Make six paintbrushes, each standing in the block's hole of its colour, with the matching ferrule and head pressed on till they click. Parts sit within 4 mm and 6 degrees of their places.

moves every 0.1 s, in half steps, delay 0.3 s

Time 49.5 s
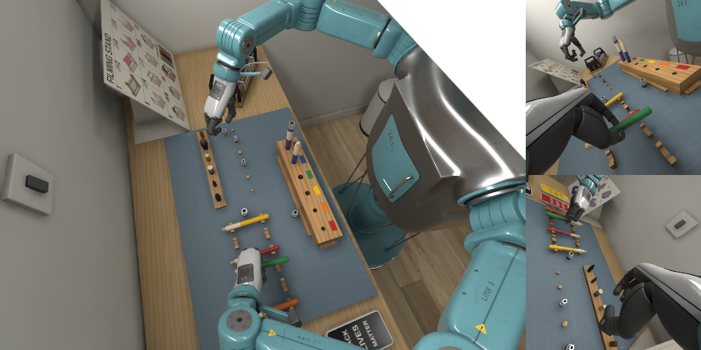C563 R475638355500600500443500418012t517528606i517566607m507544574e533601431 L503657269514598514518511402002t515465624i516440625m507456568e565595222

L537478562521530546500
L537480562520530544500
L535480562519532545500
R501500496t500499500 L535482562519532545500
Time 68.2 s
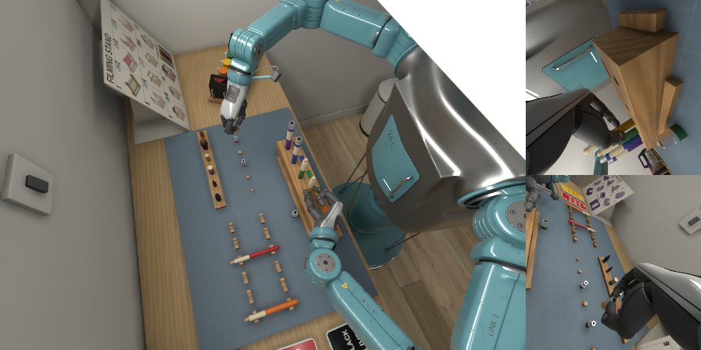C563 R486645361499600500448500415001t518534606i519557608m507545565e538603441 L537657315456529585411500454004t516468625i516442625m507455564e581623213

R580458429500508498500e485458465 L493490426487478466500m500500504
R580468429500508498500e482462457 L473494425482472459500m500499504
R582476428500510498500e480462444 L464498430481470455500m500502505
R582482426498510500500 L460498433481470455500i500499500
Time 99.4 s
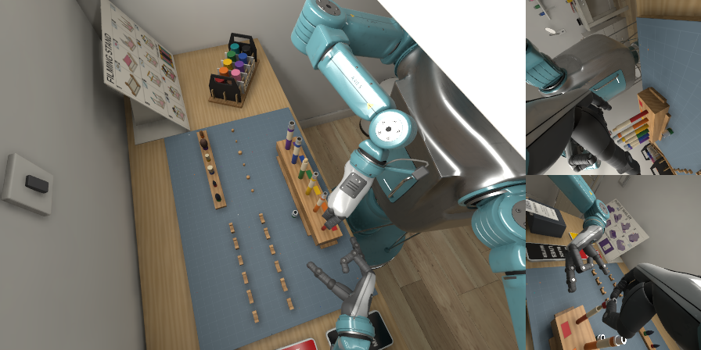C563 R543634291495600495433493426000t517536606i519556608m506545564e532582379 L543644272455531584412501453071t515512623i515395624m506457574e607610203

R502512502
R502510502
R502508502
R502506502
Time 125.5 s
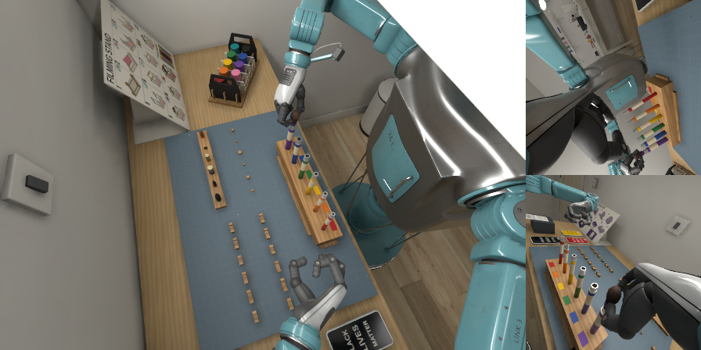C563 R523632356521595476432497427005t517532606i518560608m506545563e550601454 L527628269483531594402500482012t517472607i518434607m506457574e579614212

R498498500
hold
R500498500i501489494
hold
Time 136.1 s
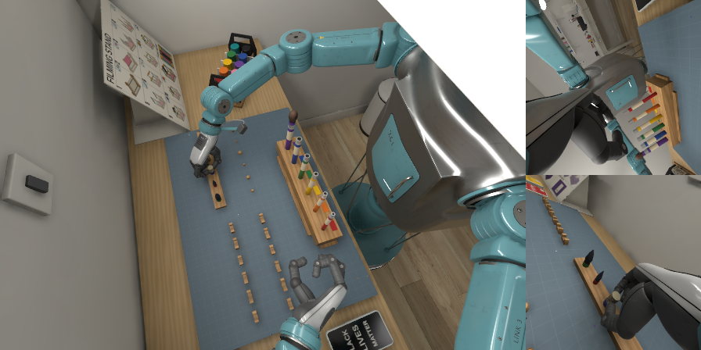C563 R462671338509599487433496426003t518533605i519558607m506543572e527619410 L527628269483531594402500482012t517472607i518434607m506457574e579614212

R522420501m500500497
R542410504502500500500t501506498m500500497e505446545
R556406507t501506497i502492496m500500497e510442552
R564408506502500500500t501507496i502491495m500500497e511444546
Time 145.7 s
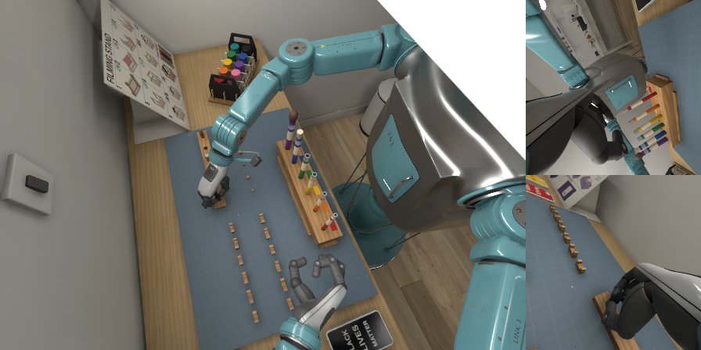C563 R470668315505600491433497426001t518534605i520558607m506543569e526614397 L527628269483531594402500482012t517472607i518434607m506457574e579614212

R591440524502500500500m500500497
R593444525502500500500
R596444523e511456544
R596442523502500500500m500501499
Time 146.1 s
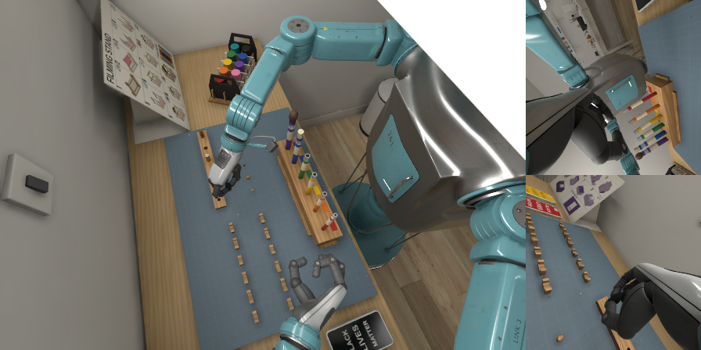C563 R484654319503600492433496426001t518534605i520558608m506543566e526605410 L527628269483531594402500482012t517472607i518434607m506457574e579614212

R595442525
R593444525502500500500
R593444525504500501500
R594444523e516450517
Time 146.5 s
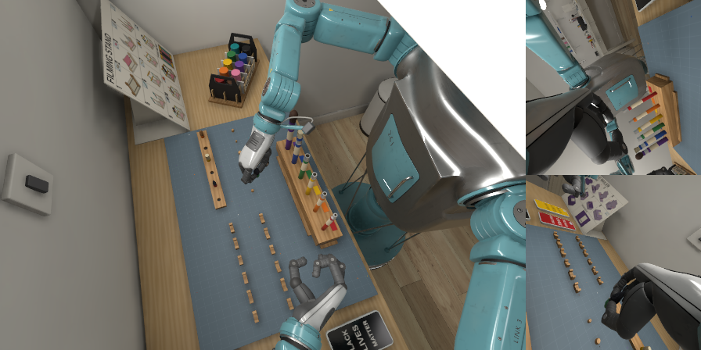C563 R503642324501600493433496426001t518534605i520558608m506544564e529596419 L527628269483531594402500482012t517472607i518434607m506457574e579614212

R590448522502498500500e518450517
R568470517502498500500
R545492511
R521502505
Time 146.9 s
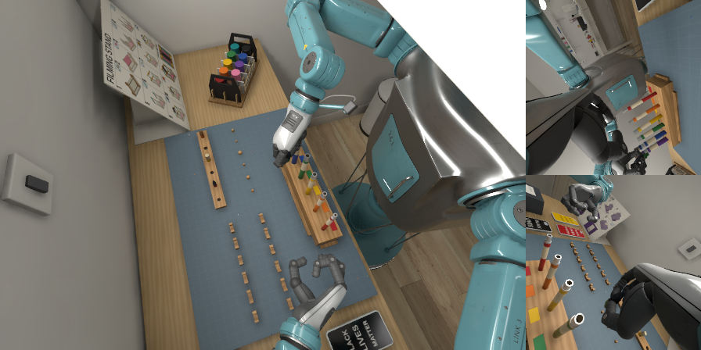C563 R522631329500600494433496426001t518534605i520558608m506544563e532587423 L527628269483531594402500482012t517472607i518434607m506457574e579614212

R508502501
hold
hold
hold
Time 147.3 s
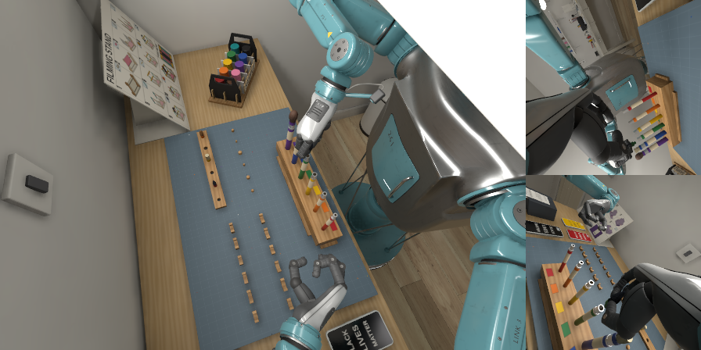C563 R531628331500600495433496426001t518534605i520558608m506544563e533585424 L527628269483531594402500482012t517472607i518434607m506457574e579614212

R500508500494500497500
R502516500490500496500
R502516502492500497500
R502512500496500499500
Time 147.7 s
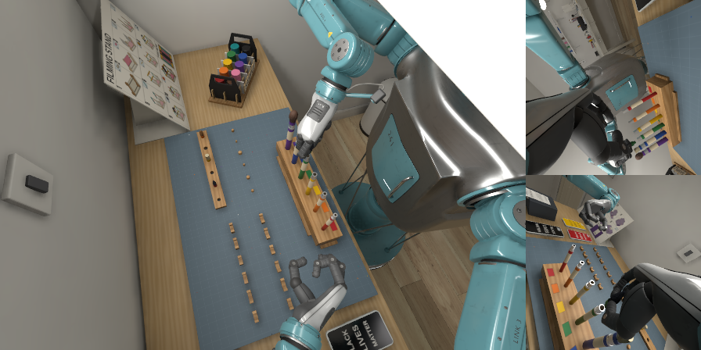C563 R531629331501600494433496426001t518534605i520558608m506544563e533586424 L527628269483531594402500482012t517472607i518434607m506457574e579614212

R500510500
R500508500t502508497i501489494m500501499
R500510502
R500512502
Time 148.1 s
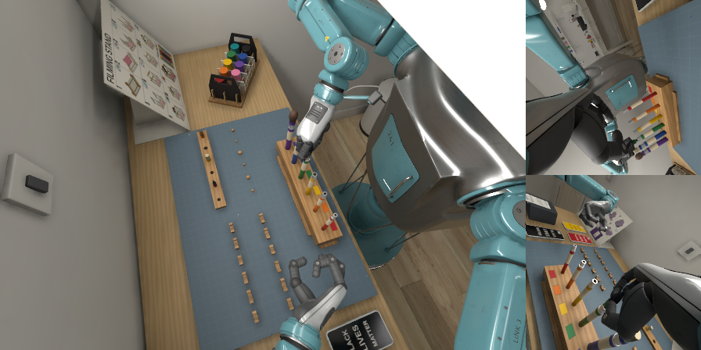C563 R531631331502599490433494426001t518535605i520558608m506544563e533589426 L527628269483531594402500482012t517472607i518434607m506457574e579614212

hold
hold
hold
hold
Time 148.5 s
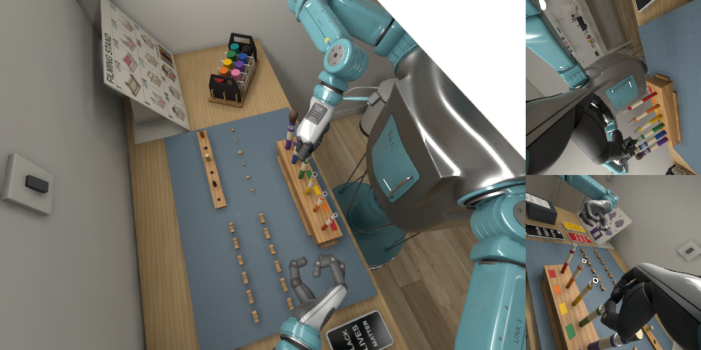C563 R531632331502599490433493426002t519534605i519558607m506545562e533589426 L527628269483531594402500482012t517472607i518434607m506457574e579614212

hold
hold
hold
hold
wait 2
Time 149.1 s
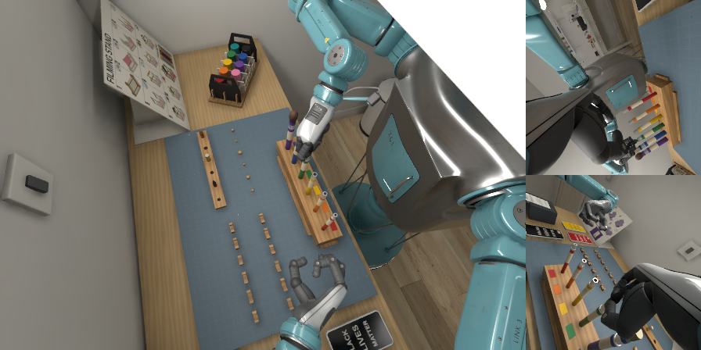C563 R531632331502599490433493426002t519534605i519558607m506545562e533589426 L527628269483531594402500482012t517472607i518434607m506457574e579614212

hold
hold
hold
hold
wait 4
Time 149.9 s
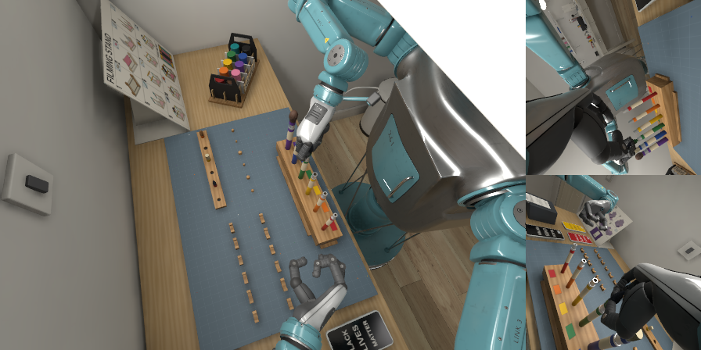C563 R531632331502599490433493426002t519534605i519558607m506545562e533589426 L527628269483531594402500482012t517472607i518434607m506457574e579614212

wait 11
R498510502500500498500
R498514502498500498500
R499520504
R501524504499500496500
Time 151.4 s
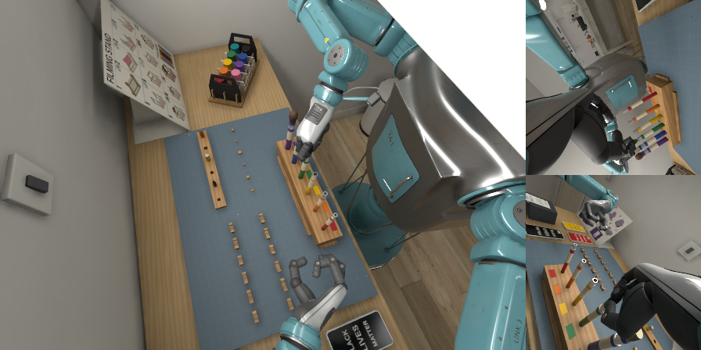C563 R531632331502599489433493426002t519534605i519558607m506545562e533590427 L527628269483531594402500482012t517472607i518434607m506457574e579614212

R502528502
R500532502501500496500t500508497i501490495
R499538504501500496500
R501542506
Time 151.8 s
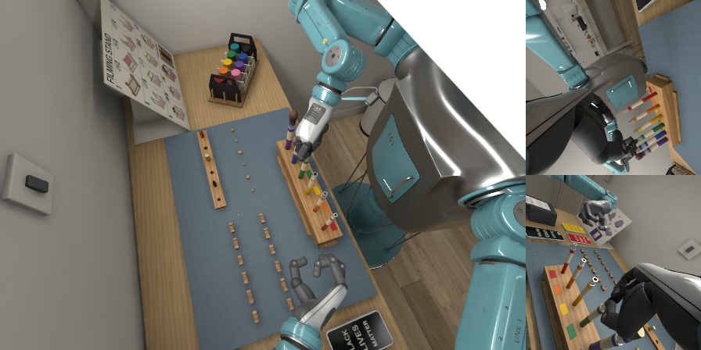C563 R531633331503599487433492426002t519535604i519558607m506545562e533591428 L527628269483531594402500482012t517472607i518434607m506457574e579614212

hold
hold
hold
hold
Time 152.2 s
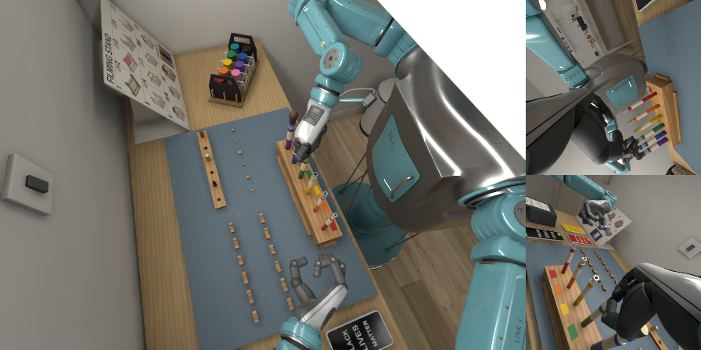C563 R531635331503599486433492426002t519536603i519560605m506545562e533593429 L527628269483531594402500482012t517472607i518434607m506457574e579614212

hold
R500522502
R500510500t500505499i501491498
R501500496t500502500i500497500
R503494496t500500499i500500499
R503490496t500499499i500501499
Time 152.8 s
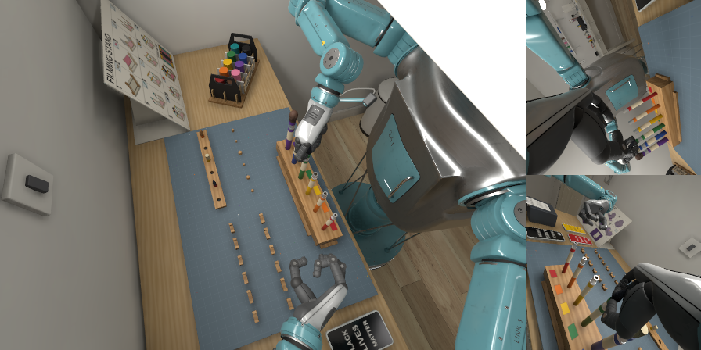C563 R531635331504599487433493426002t519535603i518559606m506545562e533593428 L527628269483531594402500482012t517472607i518434607m506457574e579614212

R500488498t500498500i500502499
R498486500t500497500i500502500
R500482500t500496501i500503500
R500472500t500497500e506478501
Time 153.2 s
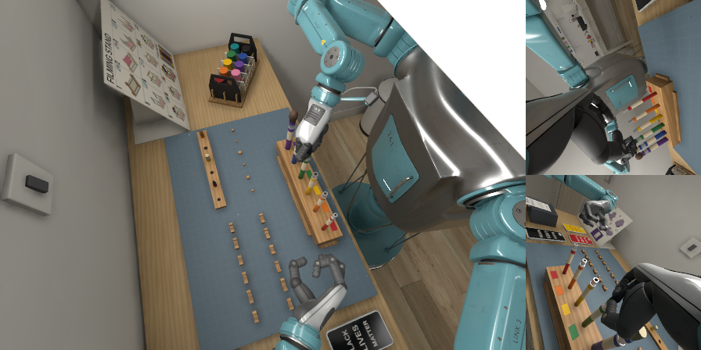C563 R531633331505599487433494426004t519534603i518561606m506545562e533591427 L527628269483531594402500482012t517472607i518434607m506457574e579614212

R500462500t500497501i500502501m500499504
R500458500t499497501i499502501m500498507
R496460501t499498502i499501501m500498507
R475474506m500500506
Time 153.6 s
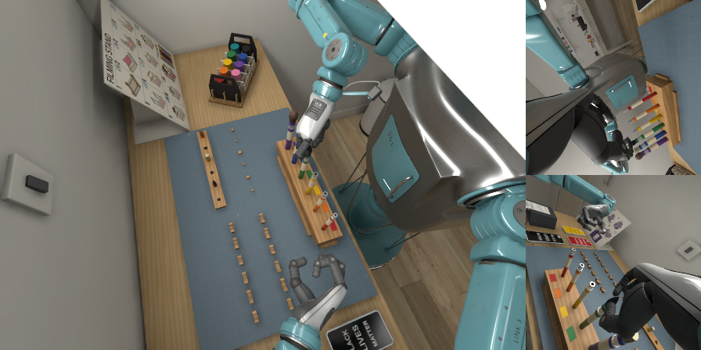C563 R531627331504599487433494426009t518530604i518564606m506545563e534588427 L527628269483531594402500482012t517472607i518434607m506457574e579613212

R451492513502500500500i500501501m500500505
R424502521t500500501
R407506524502500500500m500500502
R399512527502500502500e502518514
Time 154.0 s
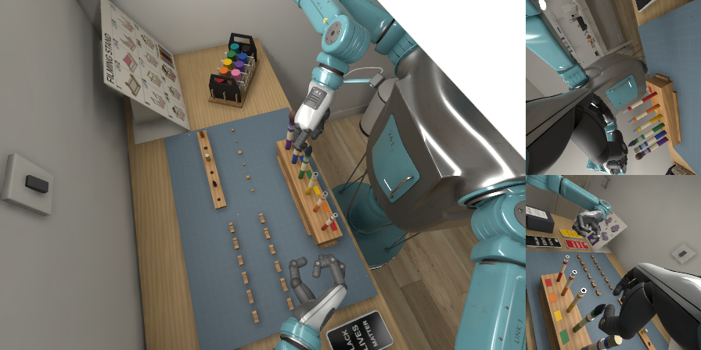C563 R526622332505599488433494426011t518528606i517566607m506543572e534586429 L527628269483531594402500482012t517472607i518434607m506457574e579613212

R399518527504500503500
R401526527
R403534525502502502500
R405542526502502502500
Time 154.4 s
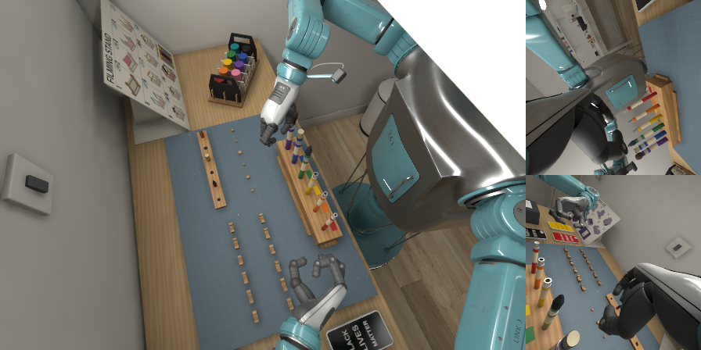C563 R506624337504599489433495426012t518528606i518566608m506543574e534591431 L527628269483531594402500482012t517472607i518434607m506457574e579614212

R409548524504500503500
R413554523504500503500
R416560521503500505500e489528480
R420566522e489530478
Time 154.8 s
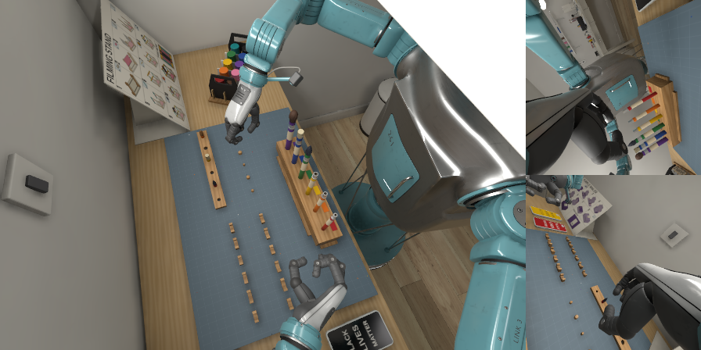C563 R487632343504600491433496426012t518528606i518566608m506543574e532597429 L527628269483531594402500482012t517472607i518434607m506457574e579614212

R424570521502500502500e488534474
R426570519502500502500
R429568517
R449558512502502502500
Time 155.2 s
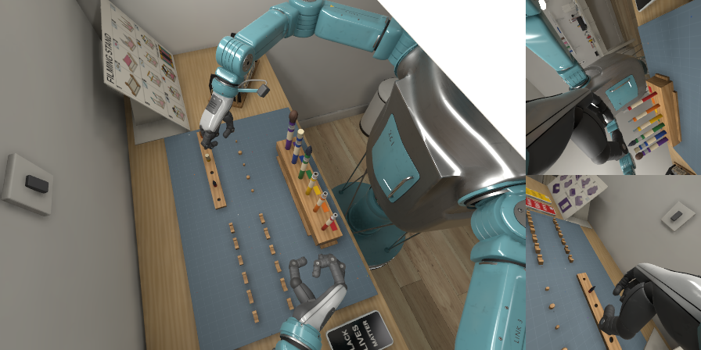C563 R470645348502600493433496426012t518528606i518566608m506543574e530604424 L527628269483531594402500482012t517472607i518434607m506457574e579614212

R470546508502502502500
R487524504
R496508501
hold
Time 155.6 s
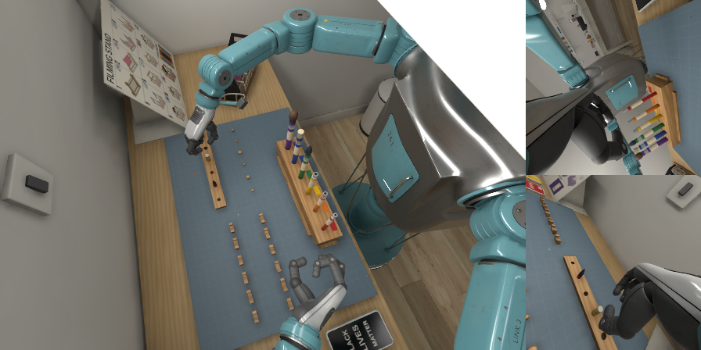C563 R459658350502600494433497426012t518528606i518566608m506543574e528611418 L527628269483531594402500482012t517472607i518434607m506457574e579614212

hold
hold
R501518496
R503536494
R503548496
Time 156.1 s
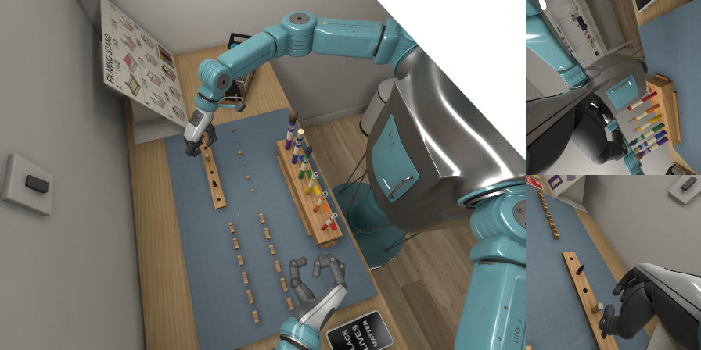C563 R458659351501600494433496426012t518528606i518566608m506543574e528612418 L527628269483531594402500482012t517472607i518434607m506457574e579614212

R502548498t500503500i500497500
R500542498t500505500i500495500
R500530498
R500514500i501495500
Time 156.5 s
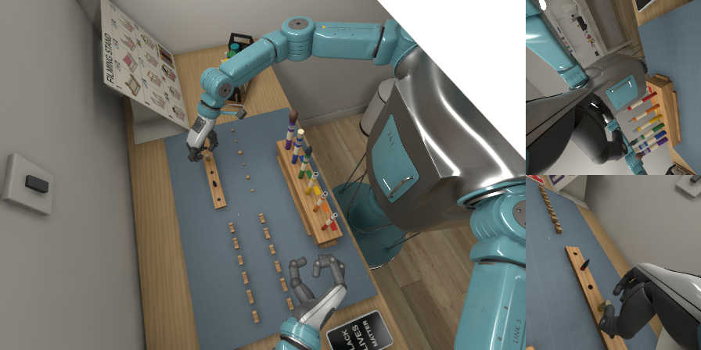C563 R458667350501600494433496426011t518529606i518566608m506543574e528616417 L527628269483531594402500482012t517472607i518434607m506457574e579614212

Ri501495500
Rt500501500i501495500
Rt500502500i500495500
Rt500501499i500498499
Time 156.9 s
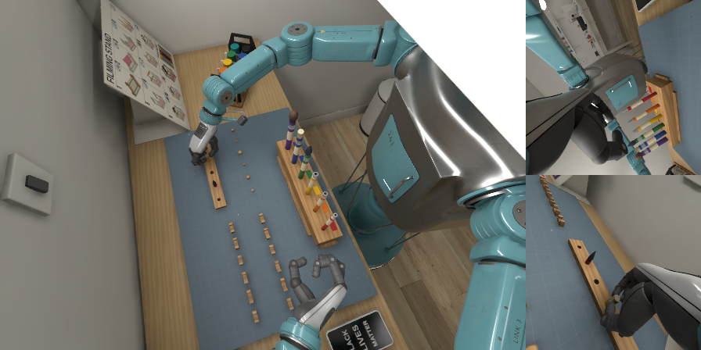C563 R458671350501600494433496426003t518533607i518559608m506543574e528618417 L527628269483531594402500482012t517472607i518434607m506457574e579614212

R500502500t501505497i501495497m500500498
Rt501509495i502492494m500500497
R500496500t501509495m500500497
R502472500t501510496i502490495m500500497e497478504
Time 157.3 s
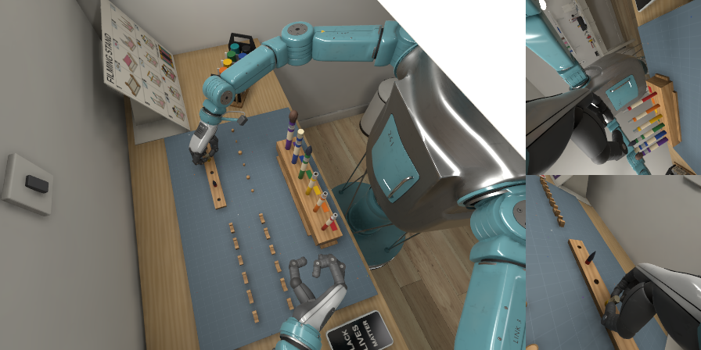C563 R459671350501600494433496426001t518533606i519557608m506543573e528618417 L527628269483531594402500482012t517472607i518434607m506457574e579614212

R505444497m500500497
R520418489m500500497
R537406482m500500497
R550402475
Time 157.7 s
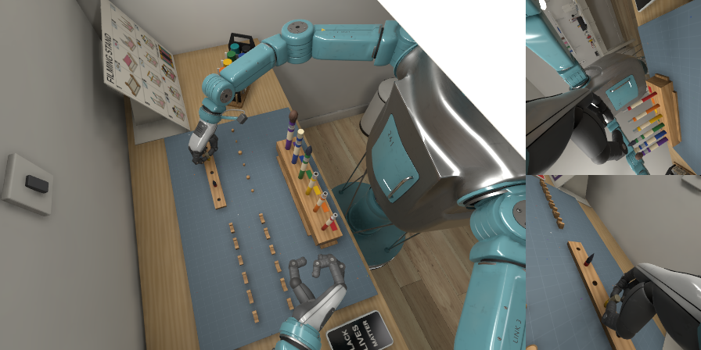C563 R459666349501600494433496426000t518535606i521556608m506543569e528614417 L527628269483531594402500482012t517472607i518434607m506457574e579614212

R555404472502500500500m500500497e504444515
R555404470e505442509
R555406470e506444503
R557406470m500501498
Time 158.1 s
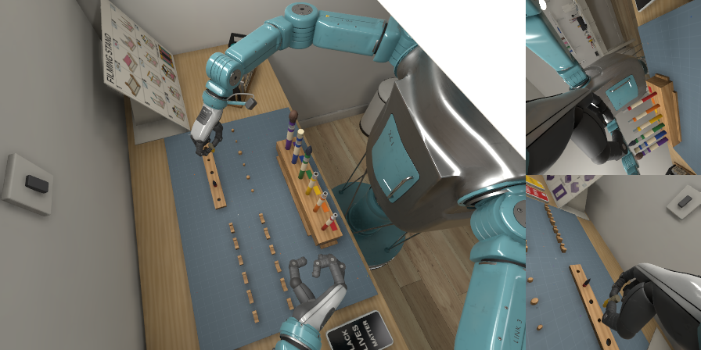C563 R468646345500600495433496426000t517535606i521556608m506543566e529604422 L527628269483531594402500482012t517472607i518434607m506457574e579614212

R561408471
R568418468
R576428465
R589444461502498500500e509454491
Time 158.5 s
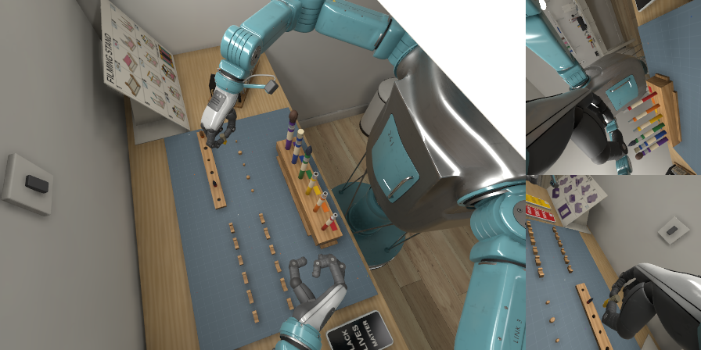C563 R480626339500600495433496426000t517535606i521556608m506544563e530593422 L527628269483531594402500482012t517472607i518434607m506457574e579614212

R597464460e510456489
R603488461
R605506462500500500500t503510495m500501500
R603524463
